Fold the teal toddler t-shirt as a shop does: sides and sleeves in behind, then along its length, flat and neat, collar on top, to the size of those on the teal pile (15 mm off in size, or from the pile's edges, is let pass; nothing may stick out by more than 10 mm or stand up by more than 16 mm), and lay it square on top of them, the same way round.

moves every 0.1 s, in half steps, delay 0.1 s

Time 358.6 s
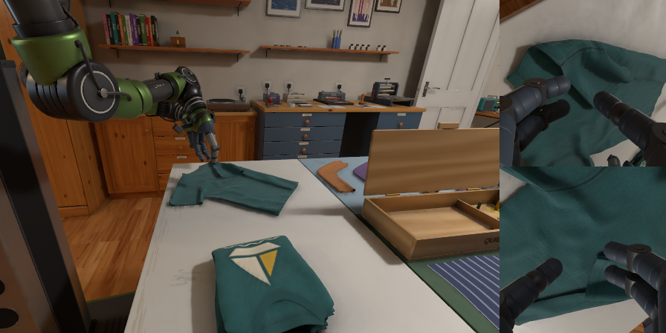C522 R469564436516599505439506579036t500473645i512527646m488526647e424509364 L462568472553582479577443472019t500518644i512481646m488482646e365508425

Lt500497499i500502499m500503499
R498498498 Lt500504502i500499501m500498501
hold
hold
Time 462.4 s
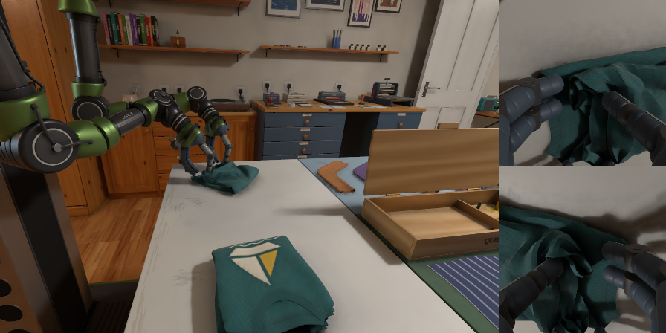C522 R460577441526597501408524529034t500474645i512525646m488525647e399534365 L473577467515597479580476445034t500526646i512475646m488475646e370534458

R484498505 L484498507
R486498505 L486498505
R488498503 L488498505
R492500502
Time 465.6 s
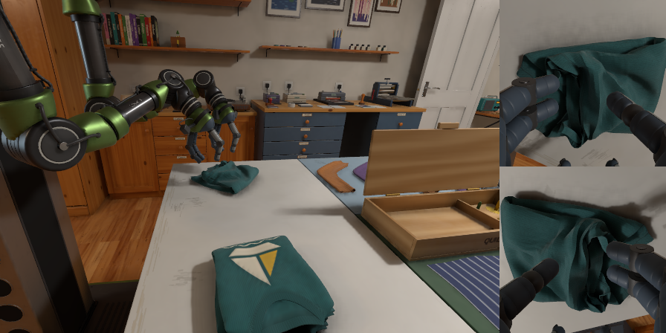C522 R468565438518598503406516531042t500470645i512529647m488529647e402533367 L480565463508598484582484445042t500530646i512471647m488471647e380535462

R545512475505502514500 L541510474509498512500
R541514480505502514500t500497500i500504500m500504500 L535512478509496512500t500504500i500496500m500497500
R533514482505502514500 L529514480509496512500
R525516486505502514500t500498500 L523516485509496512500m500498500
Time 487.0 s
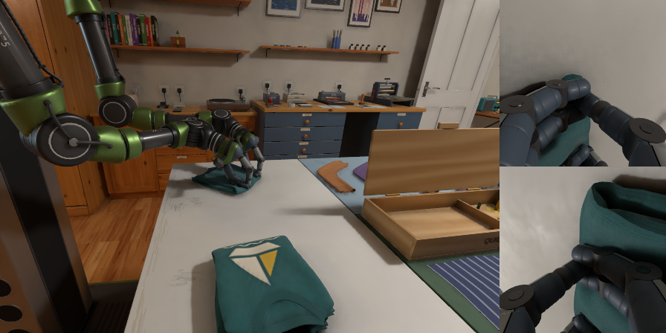C522 R498584432551585491418552523000t500498644i512500645m488502645e407532371 L508583452540585466570448450000t500501645i512497644m488499645e390534464

R502470498 L500474498
R500464498 L498466498
R496462498 L496464496
R494470494 L494470494
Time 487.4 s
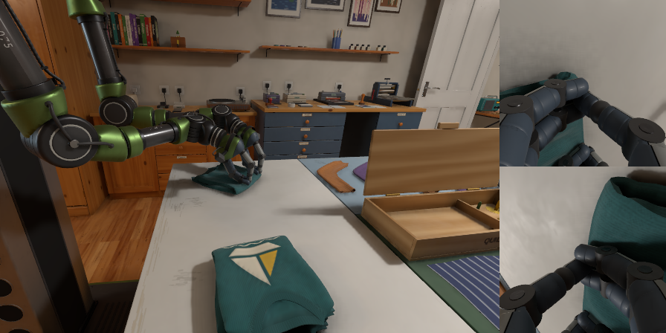C522 R499579432551585491418552523000t500499644i512502646m488504645e406532370 L508579452539586466570448450000t500501644i512496645m488497646e389535464

R491476488 L493478488498502500500
R487484477 L491484477
R482488465500500498500 L486488465
R477494457t500502499i500498499m500499500 L481494455t500499499i500501500m500503499
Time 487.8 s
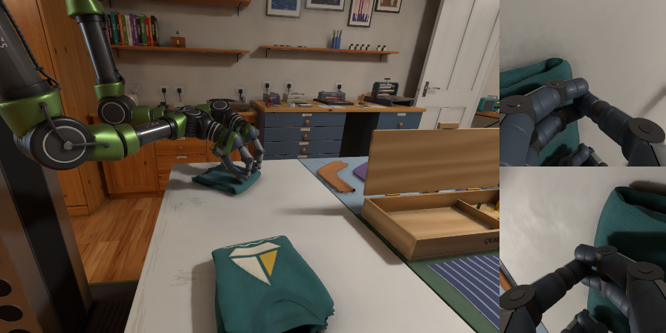C522 R497575429552585491418552523000t500499644i512502646m488504645e405533368 L507575449539585465570448450000t500501644i512496645m488497646e388534463

R475502453t500498501i500501500m500503501 L479500453500500498500t500502500i500498501m500501500
R480508463i500501500 L482508463t500504500i500497501m500499500
R487514477t500499500 L489514477t500502500
R493520488 L493520488t500500499i500499500m500500499
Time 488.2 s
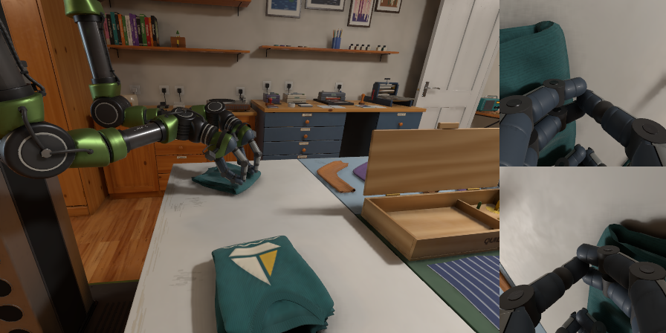C522 R494575422552585491418553523000t500497645i512504647m488506646e400534362 L504575442539585465569448450000t500504645i512494646m488496647e384535462

R498524496m500499500 L498524494i500501499m500501499
R498526498t500500499i500499499 L498526498
R498526500 L498526498t500494499i500503499m500503499
R498524500t500504499i500496499m500498499 L498524500t500489496i500507497m500507497
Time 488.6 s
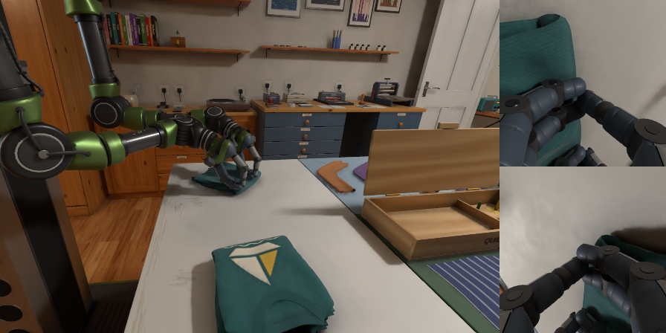C522 R494580421552585491418553523000t500496644i512504646m488506646e400534361 L504580441539585465569448450000t500504644i512494646m488497646e384535462

R498522500t500510496i500492497m500494497 L498520500t500485493i500510496m500511495
R500516500t500514493i500489495m500491495 L498516500t500487493m500511495
R500514498 L498514498m500511495
R500510498t500513494i500489495m500492497 Lt500488494
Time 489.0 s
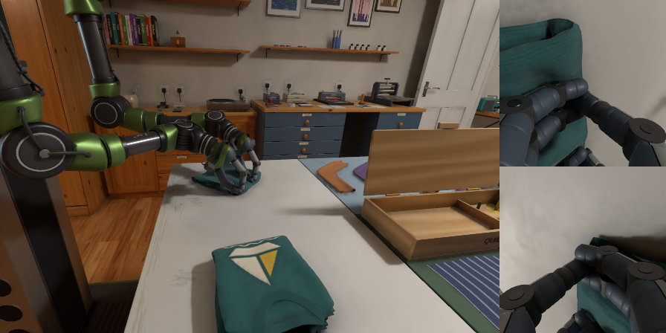C522 R493583422552585491418553523000t500499644i512502646m488503644e400534361 L504583441540585465569447450000t500501644i512496645m488497646e384535462

Ri500490495m500493497
L500508498
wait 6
R500512498 L500510498
R500514498 L500514498
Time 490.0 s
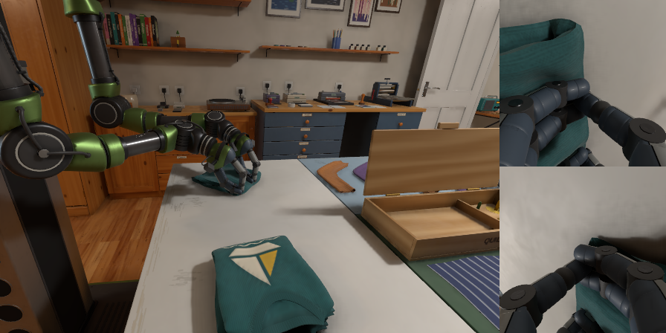C522 R493583422552585491418553523000t500499644i512501646m488503644e400534361 L503583441540585465569447450000t500501644i512497645m488498646e384535462

R502516498 L500516498
R502516498 L500516498
R502518498 L500516498
hold
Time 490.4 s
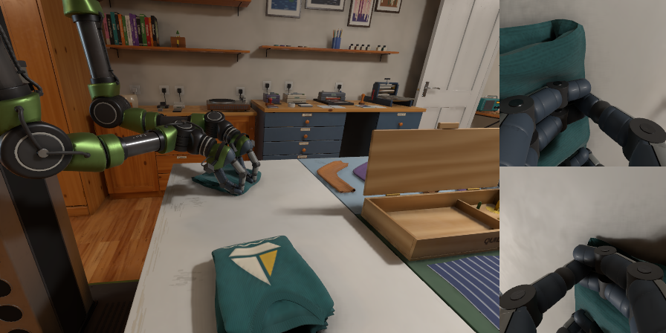C522 R493584422553585491419553523000t500499644i512500645m488502644e400534361 L503584441540585465569447450000t500501644i512498644m488498646e384535462

R502518498 L500518496
hold
R504520498
L500518498
hold
hold
L502520496
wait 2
R504508498 L500508498
R504496498 L500496498
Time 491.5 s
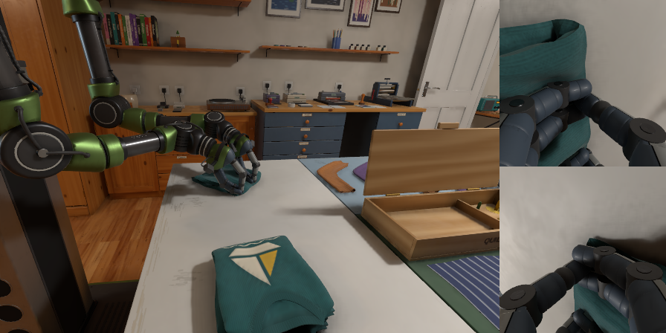C522 R493584422553585491419553523000t500498644i512500645m488501643e400534361 L503584441540585466569447450000t500501644i512499644m488499645e384535462

R504484498 L502484498
R502472498 L502472498
R500464498 L500464498
R496460498 L496458498
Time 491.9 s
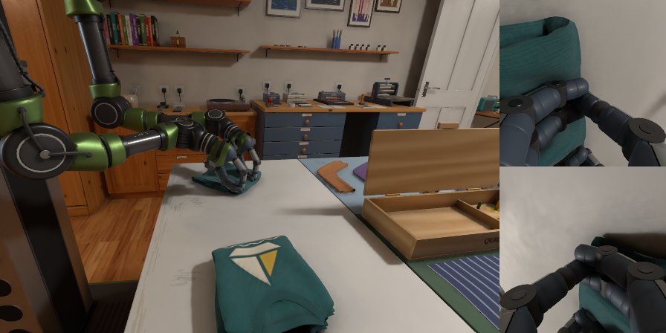C522 R494581422552585491418553523000t500500644i512502646m488504645e400534361 L504581441539585465569448450000t500500644i512496645m488498646e384535462

R496468500 L494468500
R496478500 L496478500498500500500
R496486502 L496486504
R492486504 L494486508
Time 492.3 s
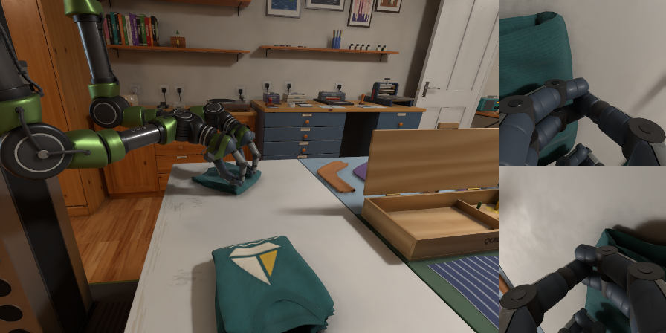C522 R493576422552585491418553523000t500500644i512502646m488504645e400534361 L503576441539585464569447451000t500500644i512496645m488497646e383535462

R486486507500502500500t500499499i500499499m500500501 L489486515500498500500t500499499i500501500m500503499
R481484509t500496501i500502500m500503501 L485486519t500502500i500499501m500501500
R473484514i500501500 L479484525500498500500t500504501i500497501m500499500
R467484518500502500500t500499500i500499500m500501500 L476484533500498500500t500502500i500498500
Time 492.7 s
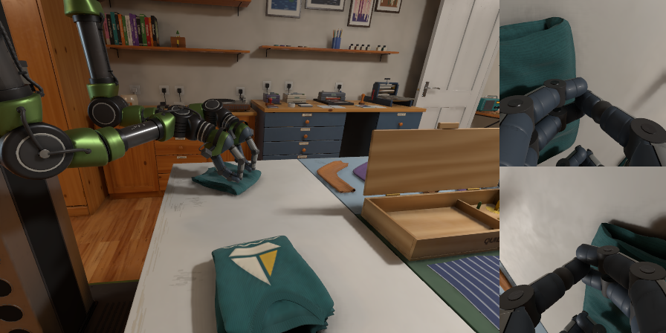C522 R491573423552585490418553524000t500497644i512504646m488505646e399534361 L502573444539585465570447451000t500503644i512495646m488497647e382535462

R461486522i500499500 L470486540
R457488525500504500500 L467488544500498500500t500500499i500500499m500501499
R455490527 L465490548i500501500
R455492527 L465490548500498500500i500501500
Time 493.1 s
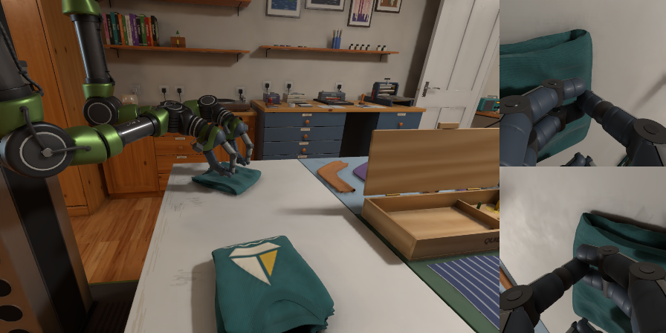C522 R485571427552585489419553525000t500497644i512503646m488506646e399534362 L497571451540585465570447452000t500504644i512494646m488497646e378535462

R457492525 L467492546
R463494520498502500500t500499500i500500499 L470494540500498500500
R475496514 L479496525i500501500
Ri500501500
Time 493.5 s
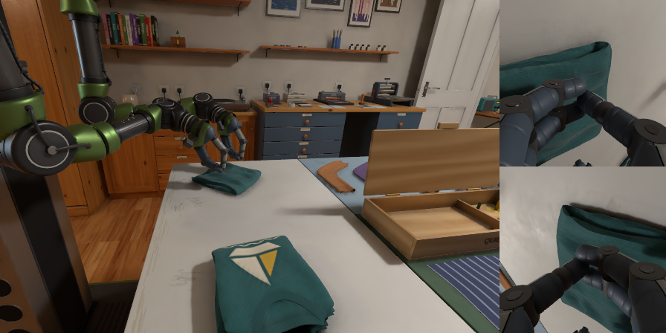C522 R478570431552585488419553525000t500497644i512503646m488506646e399534363 L491570459540585465571447453000t500504644i512494646m488497646e374535460

Rt500499500 Lm500499500
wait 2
R500502498m500499500 L500502496
R502506498t500499500 L500506494
R502512498 L500512494
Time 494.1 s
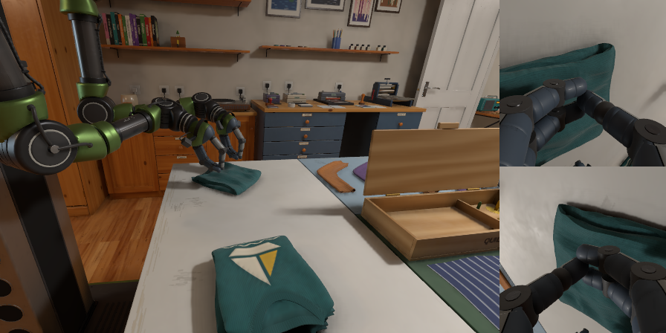C522 R477570432552585488419553526000t500496644i512504646m488505646e399534364 L490570460540585465571447453000t500504644i512495646m488496646e374535460

R504514498502500500500 L500516492
R502518496 L502520492
R502522496t500499500 L502522494
R500526496 L500524496502500500500t500501500
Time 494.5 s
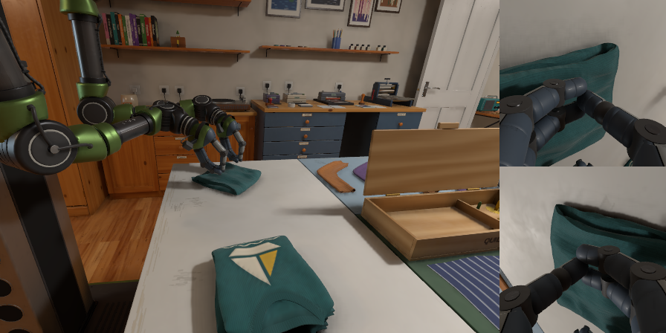C522 R478572432552585488419553526000t500496643i512503646m488505646e399534364 L491572459540585465571447453000t500504644i512495646m488496646e374535460

R500526498502498500500i500501500 L498526496
R500526498 L498526496
R500526498 L498524498
R500524498 L500522498
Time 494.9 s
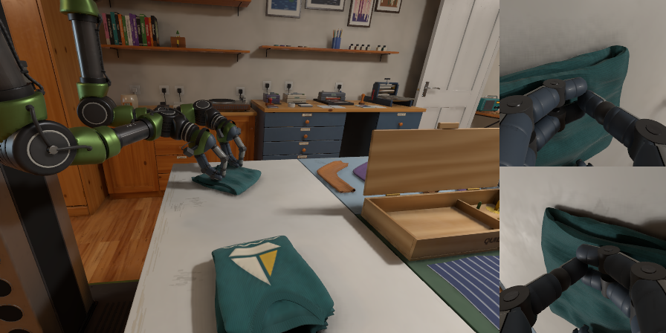C522 R478577431552585489419553526000t500496643i512503646m488505646e399534363 L491577458540585466571448453000t500504644i512495646m488496646e374535460

R498520500t500502500i500500501 L500518498t500495499i500502499m500502500
R498512500t500507498i500495499m500497499 L498512498t500489496i500506497m500507497
Rt500512495i500491496m500493496 Lt500486494i500509496m500510496
Rt500513494i500490495m500491496 L498502500t500487494i500509496
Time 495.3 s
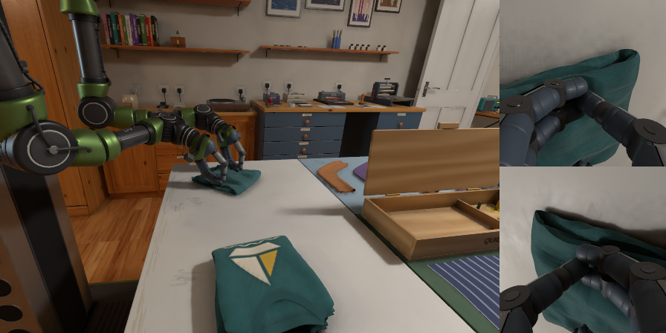C522 R478581431552585490419553526000t500497643i512503646m488505646e399534364 L491581458540585466571448453000t500502644i512495646m488497646e374535460

Ri500490495 Lm500510495
hold
Lm500510495
Ri500490495 Lt500488494m500511495
Rt500512495i500489495m500492496
hold
R498502498 L498500498
R498506498 L498506498
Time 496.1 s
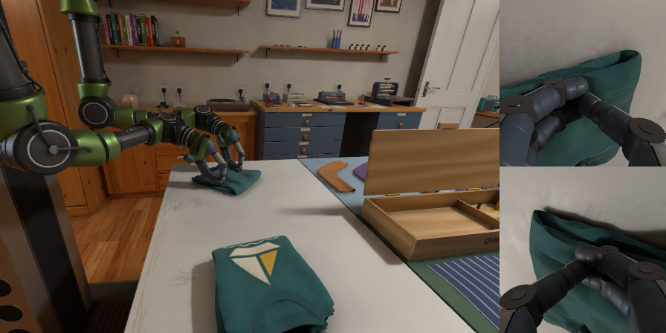C522 R478581431552585490419553526000t500500644i512503646m488504645e399534364 L491581458540585466571448453000t500500643i512496646m488497646e374535460

R500512500 L498510498
R500514500 L498512498
R500516500 L498510498
R498516498 L498510498
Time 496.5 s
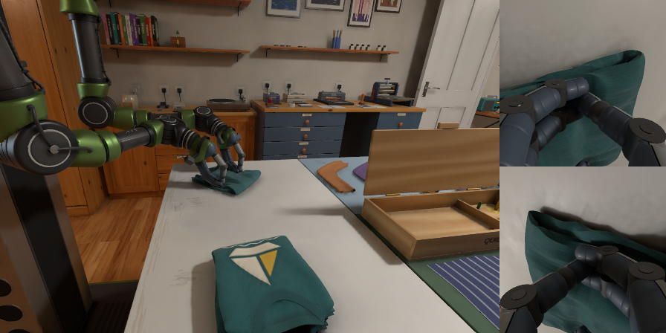C522 R478582432552585490419553526000t500500644i512502646m488504645e399534364 L491582458540585466571447453000t500500644i512496645m488498646e374535460

R498516498 L498512498
R500516498 L500514498
L500514498
R502516498 L500516498500500500500
